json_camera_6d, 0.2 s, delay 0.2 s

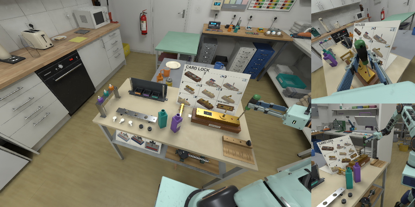R 526 6 619, -57 -33 75, 80 -44 42, 33. Base. Camera 681, 0 -68 -73
{"arm": {"position": [0.526, 0.006, 0.619], "rotation": [-0.188, -0.836, -0.516, 0.797, -0.437, 0.418], "gripper": 0.033}, "base": [0.000, 0.000, 0.000]}

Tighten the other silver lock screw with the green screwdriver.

{"arm": {"position": [0.524, 0.011, 0.620], "rotation": [-0.113, -0.871, -0.478, 0.930, -0.263, 0.258], "gripper": 0.000}, "base": [0.000, 0.000, 0.000]}
